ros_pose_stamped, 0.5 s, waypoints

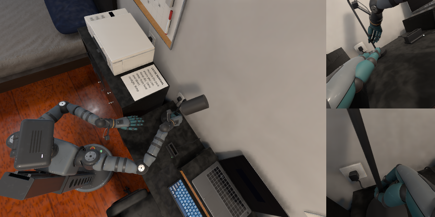R 501 -596 895, 70 18 -69, 25 -97 0, 0, tips 16 38 124, 19 47 124, 5 54 124, -13 50 122, -27 51 110. L 320 -322 824, 4 -47 -88, -48 76 -43, 29, tips 56 -104 74, 26 -141 100, 4 -154 102, -18 -145 97, -40 -123 85. Camera 59 -424 1882, 42 -7 -91, 22 -96 18
right_pose: {position: {x: 0.5009, y: -0.5958, z: 0.8949}, orientation: {x: -0.912, y: -0.113, z: -0.391, w: 0.050}}
right_gripper: {position: 0.0000}
right_thumb: {thumb_x: 0.0155, thumb_y: 0.0378, thumb_z: 0.1239}
right_index: {index_x: 0.0194, index_y: 0.0474, index_z: 0.1243}
right_middle: {middle_x: 0.0046, middle_y: 0.0536, middle_z: 0.1244}
right_ring: {ring_x: -0.0127, ring_y: 0.0497, ring_z: 0.1218}
right_little: {little_x: -0.0274, little_y: 0.0505, little_z: 0.1096}
left_pose: {position: {x: 0.3201, y: -0.3220, z: 0.8237}, orientation: {x: 0.247, y: -0.937, z: 0.241, w: 0.042}}
left_gripper: {position: 0.0290}
left_thumb: {thumb_x: 0.0560, thumb_y: -0.1035, thumb_z: 0.0740}
left_index: {index_x: 0.0262, index_y: -0.1412, index_z: 0.0999}
left_middle: {middle_x: 0.0045, middle_y: -0.1538, middle_z: 0.1016}
left_ring: {ring_x: -0.0176, ring_y: -0.1452, ring_z: 0.0973}
left_little: {little_x: -0.0400, little_y: -0.1227, little_z: 0.0853}

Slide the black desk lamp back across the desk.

right_pose: {position: {x: 0.5239, y: -0.6299, z: 0.8948}, orientation: {x: -0.891, y: -0.215, z: -0.389, w: 0.095}}
right_thumb: {thumb_x: 0.0158, thumb_y: 0.0617, thumb_z: 0.1138}
right_index: {index_x: 0.0194, index_y: 0.0376, index_z: 0.1199}
right_middle: {middle_x: 0.0046, middle_y: 0.0504, middle_z: 0.1234}
right_ring: {ring_x: -0.0114, ring_y: 0.0441, ring_z: 0.1192}
right_little: {little_x: -0.0275, little_y: 0.0505, little_z: 0.1096}
left_pose: {position: {x: 0.3209, y: -0.3219, z: 0.8233}, orientation: {x: 0.247, y: -0.938, z: 0.241, w: 0.041}}
left_gripper: {position: 0.0284}
left_thumb: {thumb_x: 0.0558, thumb_y: -0.1038, thumb_z: 0.0748}
left_index: {index_x: 0.0264, index_y: -0.1434, index_z: 0.0969}
left_middle: {middle_x: 0.0044, middle_y: -0.1538, middle_z: 0.1016}
left_ring: {ring_x: -0.0176, ring_y: -0.1452, ring_z: 0.0972}
left_little: {little_x: -0.0401, little_y: -0.1228, little_z: 0.0855}
